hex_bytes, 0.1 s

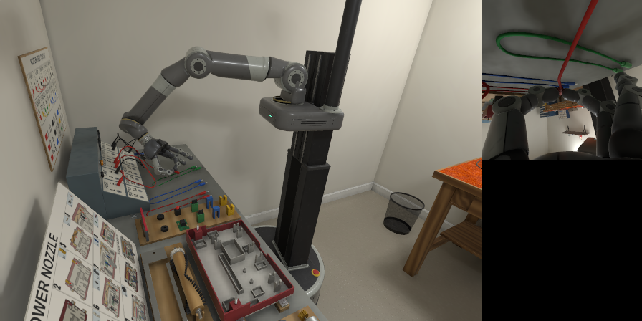R -266 555 1027, 67 73 -13, 34 -15 93, 4, tips 0 -17 158, 30 103 173, 0 11 160, -30 102 173. Base. Camera 609, 3 43 90, 100 -6 0

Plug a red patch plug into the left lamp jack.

7967F176D8798A67F7FFF8008008008008008008008008008007EF807800800800
